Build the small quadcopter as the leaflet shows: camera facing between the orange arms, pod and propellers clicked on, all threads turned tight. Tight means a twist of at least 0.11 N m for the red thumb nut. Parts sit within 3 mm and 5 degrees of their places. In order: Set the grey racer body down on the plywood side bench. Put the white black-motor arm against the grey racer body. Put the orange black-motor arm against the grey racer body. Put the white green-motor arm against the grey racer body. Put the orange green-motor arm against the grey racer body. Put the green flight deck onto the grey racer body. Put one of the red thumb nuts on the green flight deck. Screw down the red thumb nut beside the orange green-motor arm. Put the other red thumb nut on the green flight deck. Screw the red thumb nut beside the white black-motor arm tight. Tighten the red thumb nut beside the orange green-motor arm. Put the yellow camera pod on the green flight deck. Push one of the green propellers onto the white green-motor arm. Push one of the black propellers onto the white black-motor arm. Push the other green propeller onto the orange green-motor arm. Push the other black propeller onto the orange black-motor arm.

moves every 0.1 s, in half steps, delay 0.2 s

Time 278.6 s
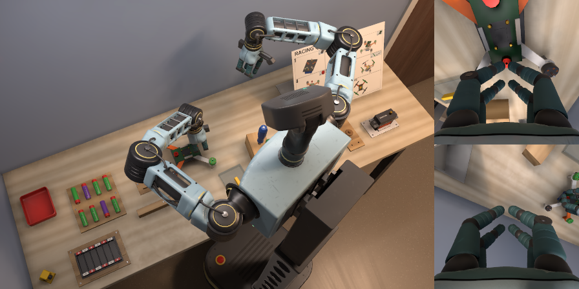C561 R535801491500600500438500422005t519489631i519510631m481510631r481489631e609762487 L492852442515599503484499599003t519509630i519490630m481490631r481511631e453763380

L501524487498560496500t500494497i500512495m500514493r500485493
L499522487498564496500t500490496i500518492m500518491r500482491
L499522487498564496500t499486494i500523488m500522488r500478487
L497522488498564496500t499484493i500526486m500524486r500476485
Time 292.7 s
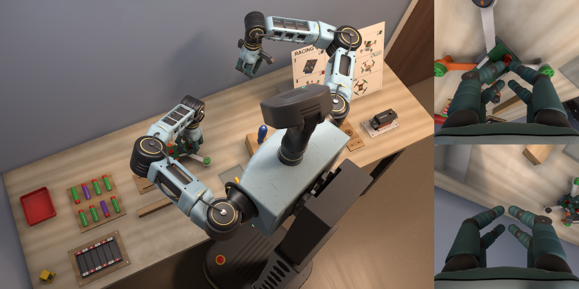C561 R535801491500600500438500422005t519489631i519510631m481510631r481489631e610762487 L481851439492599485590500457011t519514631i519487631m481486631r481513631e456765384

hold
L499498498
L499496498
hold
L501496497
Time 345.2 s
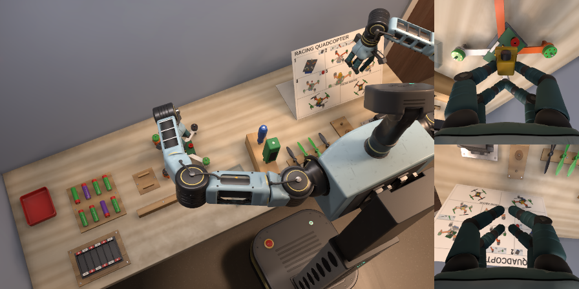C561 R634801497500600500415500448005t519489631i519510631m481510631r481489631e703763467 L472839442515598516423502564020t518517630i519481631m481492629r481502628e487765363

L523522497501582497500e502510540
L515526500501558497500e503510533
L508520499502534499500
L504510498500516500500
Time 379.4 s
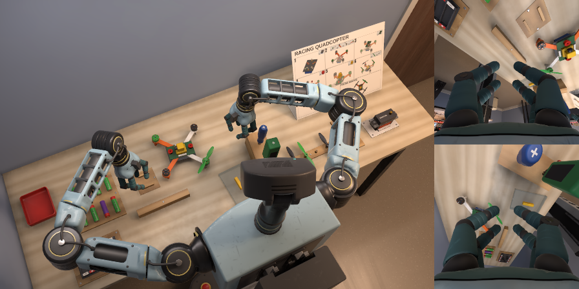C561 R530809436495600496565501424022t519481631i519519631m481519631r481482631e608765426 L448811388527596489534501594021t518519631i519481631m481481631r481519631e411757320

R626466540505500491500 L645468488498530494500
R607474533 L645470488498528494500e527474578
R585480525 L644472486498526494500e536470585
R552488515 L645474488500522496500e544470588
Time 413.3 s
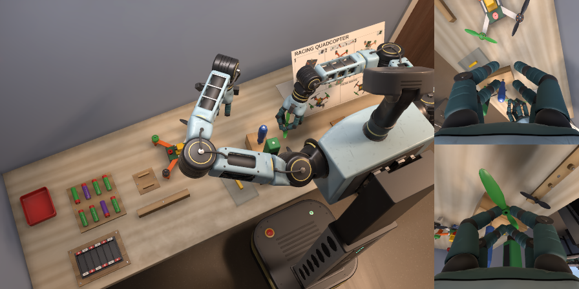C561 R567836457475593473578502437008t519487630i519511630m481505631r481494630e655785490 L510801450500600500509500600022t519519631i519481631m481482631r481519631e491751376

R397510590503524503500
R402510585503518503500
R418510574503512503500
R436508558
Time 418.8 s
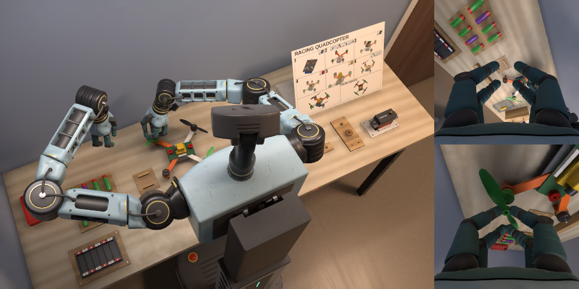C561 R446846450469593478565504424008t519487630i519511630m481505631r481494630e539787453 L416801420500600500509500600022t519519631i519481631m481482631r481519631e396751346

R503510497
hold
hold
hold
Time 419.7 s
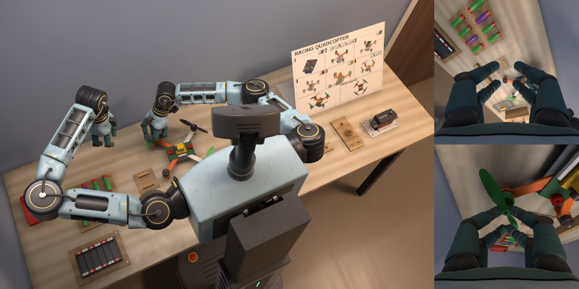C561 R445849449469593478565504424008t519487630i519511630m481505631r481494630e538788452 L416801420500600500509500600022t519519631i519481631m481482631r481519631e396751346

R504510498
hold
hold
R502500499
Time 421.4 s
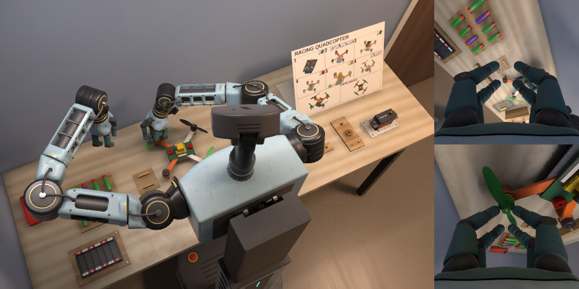C561 R445851449469593478565504424017t519483631i519517631m481514631r481485631e538789452 L416801420500600500509500600022t519519631i519481631m481482631r481519631e396751346

R500488500500498489500
R499484498m500501500r500499500
R501486497
R504490498
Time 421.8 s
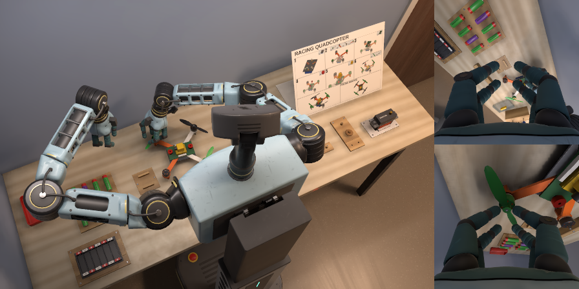C561 R445850449473594478565501424019t519483631i519517631m481517631r481483631e535787451 L416801420500600500509500600022t519519631i519481631m481482631r481519631e396751346

R504494498
hold
hold
hold
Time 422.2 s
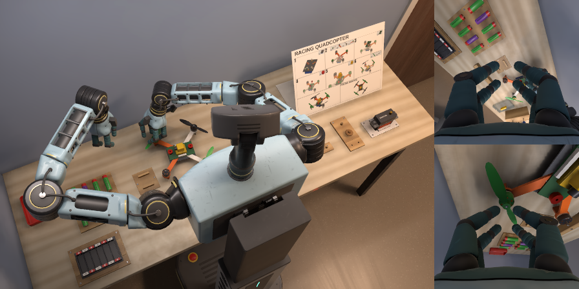C561 R445848449474594478565500424019t519482631i519518631m481517631r481482631e535787451 L416801420500600500509500600022t519519631i519481631m481482631r481519631e396751346

Rt500504500i500496500m500494500r500505500
hold
Rt500504500i500496500
Rt500504500i500496500m500494500r500505500
Rt500504500i500496500m500494500r500505500
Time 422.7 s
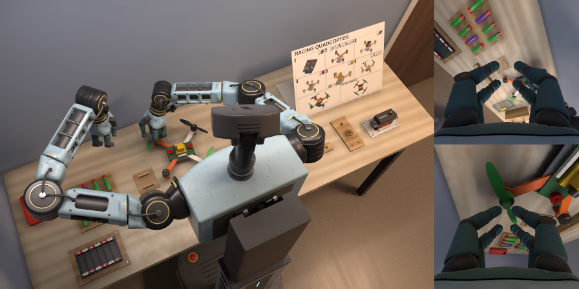C561 R445848449474594478565500424011t519486631i519514631m481512631r481487631e535787451 L416801420500600500509500600022t519519631i519481631m481482631r481519631e396751346

Rt500504500i500496500r500505500
Rt500504500i500496500m500494500r500505500
Rt500504500i500496500r500505500
Rt500504500i500496500
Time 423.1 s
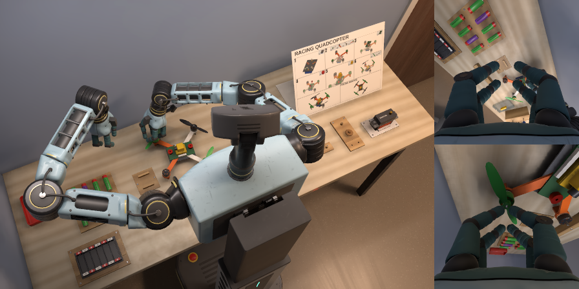C561 R445848449474594478565500424003t519491631i519510631m481507631r481492631e535787451 L416801420500600500509500600022t519519631i519481631m481482631r481519631e396751346

Rt500504500i500496500
R504502498t500502499i500496498m500494497r500506497
R504508498t500511494i500482491m500480489r500520489
R504514498t500515492i500477487m500475485r500526486
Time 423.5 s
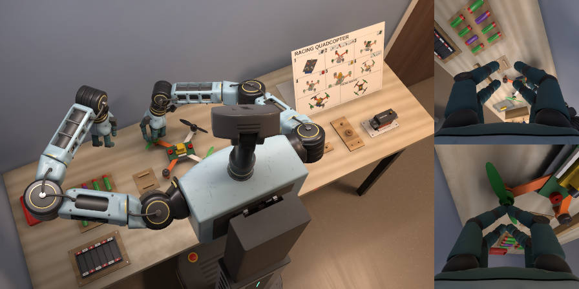C561 R445848449474594478565500424000t519494631i519508631m481506632r481493632e535787451 L416801420500600500509500600022t519519631i519481631m481482631r481519631e396751346

R504520498t500508496i500487494m500483492r500516493
R504528498t500517490i500474484m500471481r500528482
R502534499t500526482i500462469m500459465r500539467
R503530501t500528481i500461467m500458463r500541464
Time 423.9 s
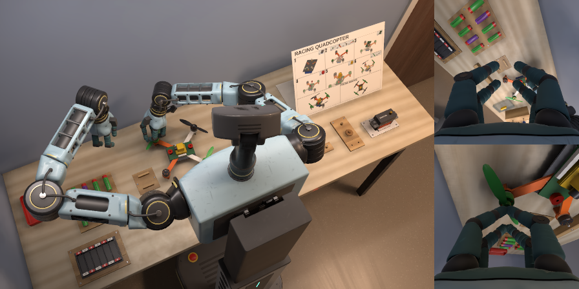C561 R445849449474594478565501424000t518494630i519506630m481505631r481495631e534787450 L416801420500600501509499600022t519519631i519481631m481482631r481519631e396750346

R503520501
R503510501
R503500501
R504496500
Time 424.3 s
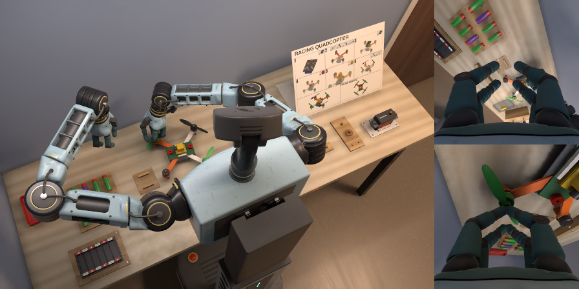C561 R445849449474594479565501424000t518494630i519506630m481504631r481495631e534787450 L416801420500600500508500600022t519519631i519481631m481482631r481519631e396751347

hold
R504496498
hold
hold
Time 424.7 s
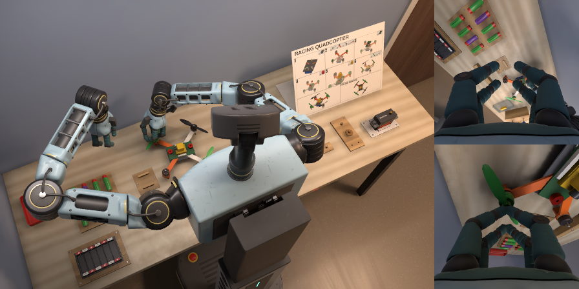C561 R445849449474594478565500424000t518494630i519506630m481504631r481495631e535787451 L416802421500600500509500600022t519519631i519481631m481482631r481519631e396751346

hold
Ri500462468m500459464r500540465
Rt500519488i500470479m500469476r500531477
Rt500502497i500492494m500492493r500508493
Rt500490501i500510501m500512500r500490500
Rt500487501i500513501m500513500r500487500
Rt500487502i500516502m500512501
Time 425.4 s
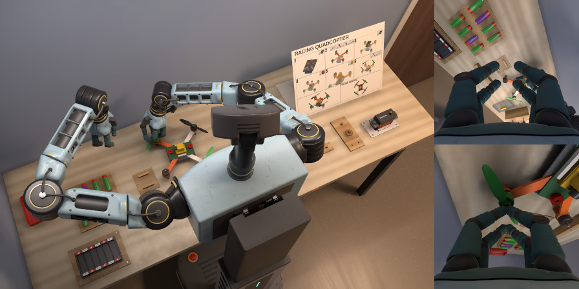C561 R445849449474594478565500424000t519492629i519506629m481506630r481493630e535787451 L416801420500600500509500600022t519519631i519481631m481482631r481519631e396751346

Rt500494501i500508501
Rt500499500
Rt500501500r500499500
R502504499i500499500
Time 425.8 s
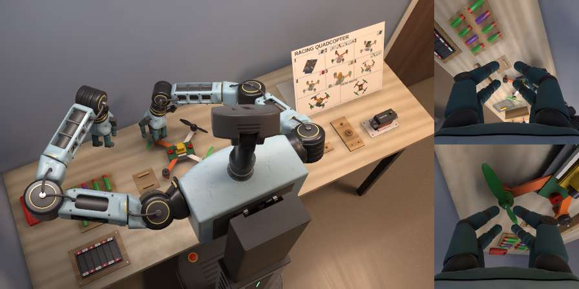C561 R445849449474594478565500424021t519481631i519519631m481518631r481482631e535787451 L416801420500600500509500600022t519519631i519481631m481482631r481519631e396751346

R502510499
R502512499
R504510498
R504506498
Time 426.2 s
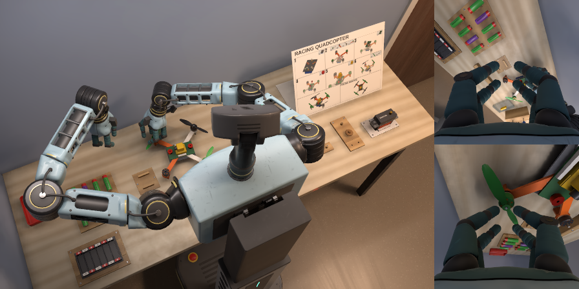C561 R445850449474594478565500424020t519482631i519518631m481518631r481482631e534788450 L416801420500600500509500600022t519519631i519481631m481482631r481519631e396751346

hold
hold
hold
Rt500505500i500495500m500494500r500505500
hold
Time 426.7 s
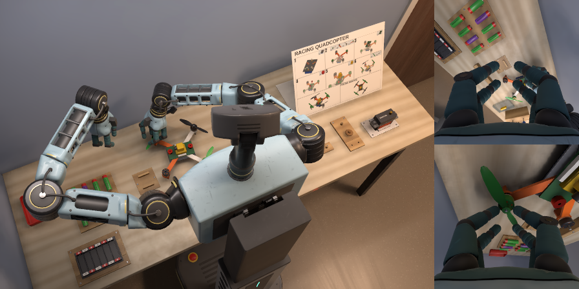C561 R445851449474594478565500424020t519482631i519518631m481518631r481482631e534788450 L416801420500600500509500600022t519519631i519481631m481482631r481519631e396751346

hold
Rt500505500i500495500m500494500r500505500
Rt501500500i500495500m500494500r500505500
Rt500499500i500499500m500494500
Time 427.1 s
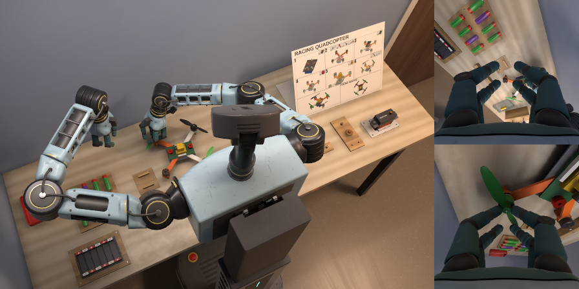C561 R445851449474594478565500424011t519486631i519514631m481512631r481487631e534788450 L416801420500600500509500600022t519519631i519481631m481482631r481519631e396751346

Ri500501500m500494500r500505500
Rr500505500
Rr500505500
Rt500503499i500495499m500496498r500503499
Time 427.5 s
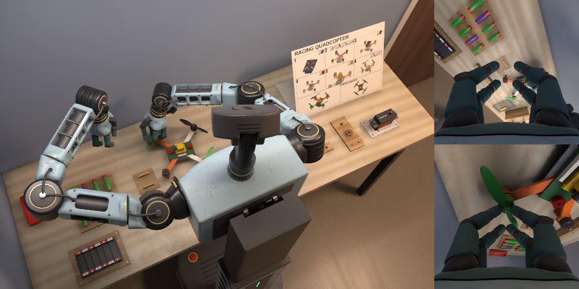C561 R445851449474594478565500424012t519485631i519514631m481506632r481492631e534788450 L416801420500600500509500600022t519519631i519481631m481482631r481519631e396751346

Rt500506498i500490496m500491495r500507496
Rt500509497i500485495m500486493r500512494
Rt500509497i500485494m500486493r500513494
R502494499r500512494
R502490499
hold
R504492498
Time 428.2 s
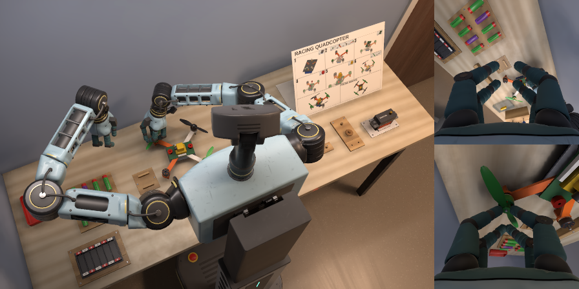C561 R445851449474594478565500424008t519488631i519512631m481504631r481493631e534788450 L416801420500600500509500600022t519519631i519481631m481482631r481519631e396751346

R504494498
hold
hold
hold
R502502499
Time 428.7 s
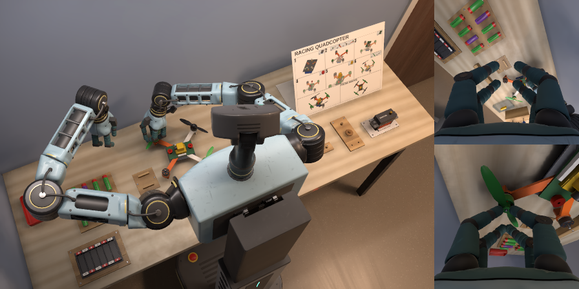C561 R445850449474594478565500424008t519488631i519512631m481504631r481493631e534788450 L416801420500600500509500600022t519519631i519481631m481482631r481519631e396751346

R502506499
R504506498
hold
hold
Rt500506498i500490496m500490496r500509496
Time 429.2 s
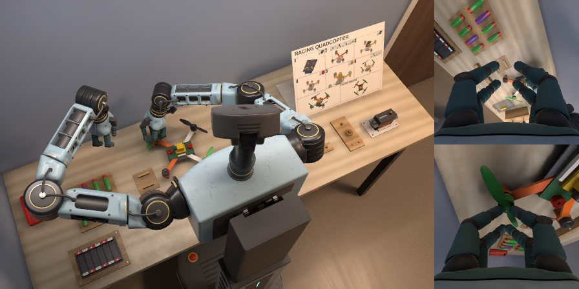C561 R445851449474594478565500424009t519487631i519512631m481505631r481493631e534788450 L416801420500600500509500600022t519519631i519481631m481482631r481519631e396751346

Rt500502499i500497499m500497499r500503499
Rt500499500i500501500m500501500r500499500
Rt500497500i500503500m500503500r500497500
R502500499500500500500t500495500i500505500m500505500r500495500
Rt500492500i500508500m500513500r500490500
Rt500495500i500506500
Rt500499500i500503500r500493500
hold
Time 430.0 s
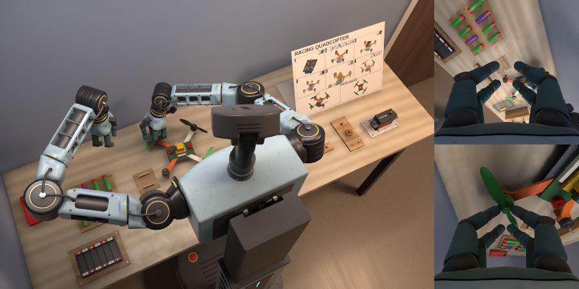C561 R445851449474594478565500424023t519479631i519519632m481515632r481485631e534788450 L416801420500600500509500600022t519519631i519481631m481482631r481519631e396751346

hold
hold
hold
R504474498
R504448500500502500500
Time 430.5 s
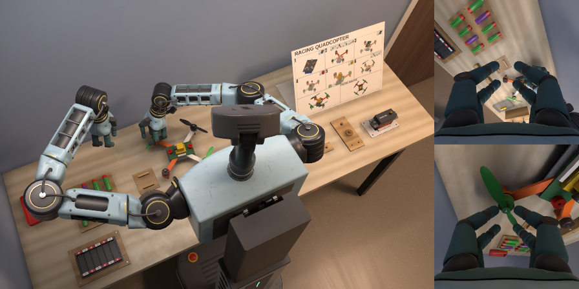C561 R445851449474594478565500424023t519481631i519519631m481519632r481481631e534788450 L416801420500600500509500600022t519519631i519481631m481482631r481519631e396751346

R512414502500510500500
R519394505500520500500
R537388510500540500500
R554390514500558500500
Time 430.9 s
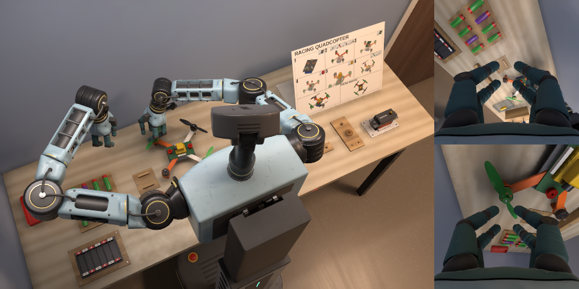C561 R446840450473594479562500421022t519481631i519519631m481519632r481481631e537783453 L416801420500600500509500600022t519519631i519481631m481482631r481519631e396751346

R570402520498572501500
R582412524498578501500
R591424529498580501500
R598432530497580499500
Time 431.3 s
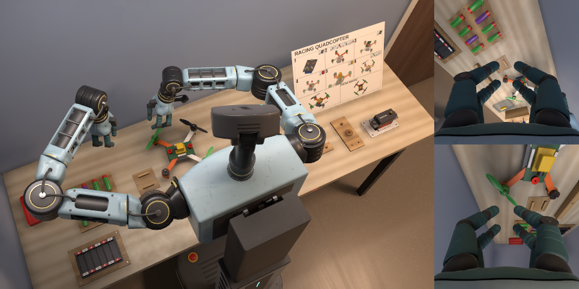C561 R455823453467594491529501404022t519481631i519519631m481519632r481481631e550776461 L416801420500600500509500600022t519519631i519481631m481482631r481519631e396751346

R604440534497578499500
R609444536499574498500
R615448540499570498500
R622452541499566498500
